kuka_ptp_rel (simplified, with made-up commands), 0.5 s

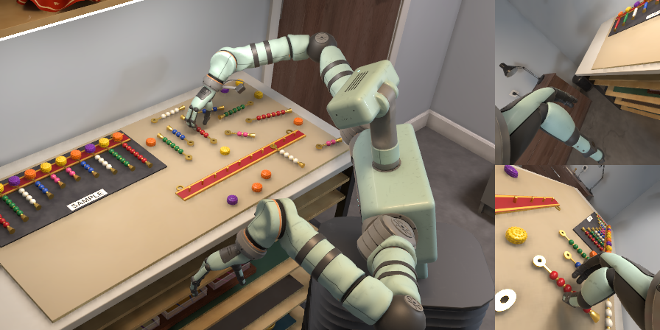R joints 116 96 -110 90 -60 54 121, 570 -396 39, 0 0 -100, 73 68 0, 27, tips 13 19 105, 17 60 105, 3 59 106. L joints 137 111 -95 123 115 -98 87, 475 373 182, 0 0 -100, -96 -29 0, 81, tips 13 10 103, 18 -89 104, 3 -90 105. Torso joints 132. Base. Camera 485 1325 1227, -3 -79 -61, -100 -3 9

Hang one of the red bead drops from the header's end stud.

R: PTP_REL {A1 -1.91, A2 -0.41, A3 -0.03, A4 0.35, A5 1.20, A6 -2.34, A7 -0.35}
R: GRIP(9.9)
R: SET_thumb({thumb_x 0.2, thumb_y 6.4, thumb_z 0.0})
R: SET_index({index_x 0.0, index_y -5.4, index_z 0.0})
R: SET_middle({middle_x 0.0, middle_y -8.3, middle_z 0.1})
